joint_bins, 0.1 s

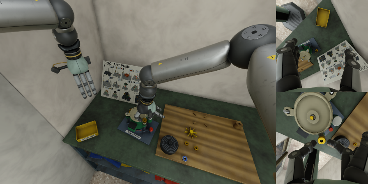R joints 107 12 -124 98 -57 12 -111, 509 -47 1035, 0 1 -100, 28 -96 -1, 30, tips 0 -25 145, 23 102 129, 0 23 147, -23 99 132. L joints 126 31 -126 88 -76 30 -9, 587 246 1225, -1 0 -100, 87 49 -1, 126, tips 0 76 145, 23 -74 147, 0 -74 147, -23 -74 147. Torso joints 891. Base. Head -1 45. Camera 138 -1 1620, 70 -1 -71, -2 -100 0

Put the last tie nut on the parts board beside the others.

124 131 133 128 123 123 160 60 128 128 128 128 128 128 128 128 128 128 128 128 128 128 128 128 128 128 128 255 128 128 128 128 128 128 128 128 128 128 128 128 128 128 128 128 128 128
